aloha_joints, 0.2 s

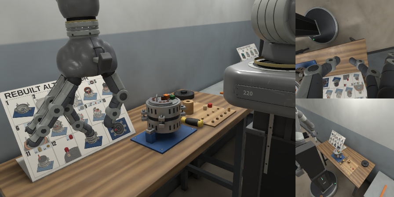R joints 34 14 -6 127 -10 45 -38, 377 -261 243, 0 0 -100, 97 -26 0, 26, tips 0 -26 176, 30 123 159, 0 23 178, -30 123 159. Torso joints 858. Base. Camera 600 133 433, -65 -69 -31, -71 70 -7
[0.596, 0.248, -0.102, 2.215, -0.166, 0.794, -0.669, 0.17, 0.000, -0.026, 0.176, 0.030, 0.123, 0.159, 0.000, 0.023, 0.178, -0.030, 0.123, 0.159, 0.858, 0.000, 0.000, 0.000]

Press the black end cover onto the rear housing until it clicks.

[0.599, 0.245, -0.102, 2.218, -0.163, 0.792, -0.672, 0.17, 0.000, -0.026, 0.176, 0.030, 0.125, 0.157, 0.000, 0.024, 0.178, -0.030, 0.125, 0.157, 0.858, -0.052, 0.001, -0.055]
